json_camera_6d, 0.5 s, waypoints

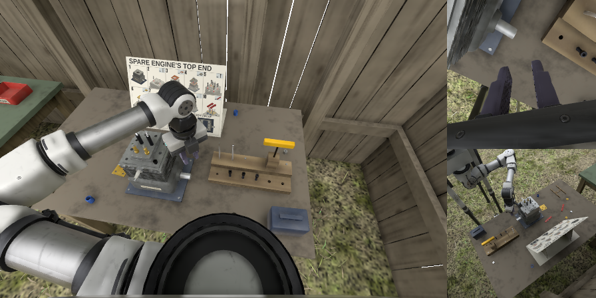R -103 26 607, -1 60 80, 82 -45 34, 26. Base. Head 0 54. Camera 692, 0 -59 -81
{"arm": {"position": [-0.103, 0.026, 0.607], "rotation": [-0.569, -0.661, 0.489, 0.822, -0.453, 0.345], "gripper": 0.026}, "base": [0.000, 0.000, 0.000], "head": [0.000, 0.944]}

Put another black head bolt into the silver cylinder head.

{"arm": {"position": [0.008, 0.053, 0.677], "rotation": [0.072, -0.808, 0.585, 0.997, 0.057, -0.045], "gripper": 0.026}, "base": [0.000, 0.000, 0.000], "head": [0.000, 0.944]}
